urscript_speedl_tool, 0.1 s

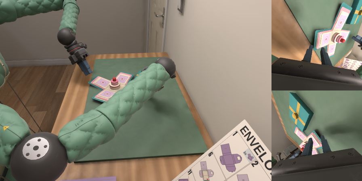R 41 518 746, -33 78 53, 41 63 -66, 28. L -257 515 878, 47 83 -31, 69 -56 -45, 27. Base. Camera 586, 0 59 81, 100 0 0

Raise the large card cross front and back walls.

speedl(in_tool([0.001, 0.004, 0.019, 0.00, 0.00, 0.00]), a=5) # right
rq_move(190) # right
speedl(in_tool([-0.004, -0.017, 0.012, 0.00, 0.00, 0.00]), a=5) # left
rq_move(192) # left
set_base([0.000, 0.000, 0.00])
